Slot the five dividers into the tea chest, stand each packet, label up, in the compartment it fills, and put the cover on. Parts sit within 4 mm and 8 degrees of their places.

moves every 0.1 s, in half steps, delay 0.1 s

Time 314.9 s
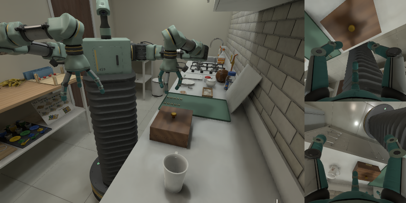C526 R432560403500600500549500587142t500418646i571541646m429541646e362511403 L526568435501600501470501405070t500543647i537478647m463479647e571532482

hold
hold
hold
hold
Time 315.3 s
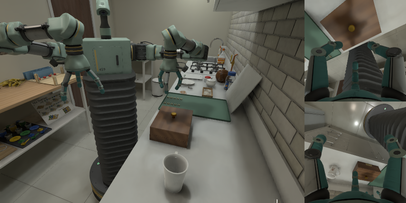C526 R432560403500600500549500587142t500418646i571541646m429541646e362511403 L526568435501600501470501405070t500543647i537478647m463479647e571532482

done
